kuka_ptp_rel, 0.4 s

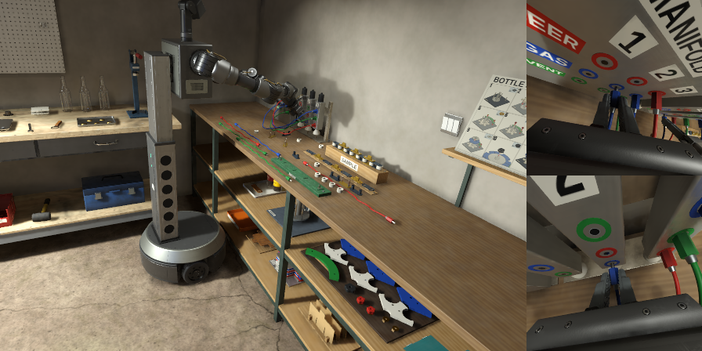R joints 66 10 -68 53 -44 -47 100, 778 -122 971, 64 -2 -77, -3 -100 0, 16. L joints 61 23 -52 60 -45 -21 103, 785 173 1013, 63 -40 -66, -2 -87 50, 16. Torso joints 851. Base. Camera -560 -1969 1572, 46 79 -41, 88 -47 7

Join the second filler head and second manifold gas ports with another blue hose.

R: PTP_REL {A1 -0.10, A2 0.03, A3 -0.26, A4 -0.30, A5 0.97, A6 0.46, A7 -0.48}
R: GRIP(0.0)
L: PTP_REL {A1 0.15, A2 -0.29, A3 -0.05, A4 -0.90, A5 0.15, A6 0.36, A7 -0.45}
L: GRIP(0.0)
SET_base({forward -0.3, left 0.0, turn_left -0.01})
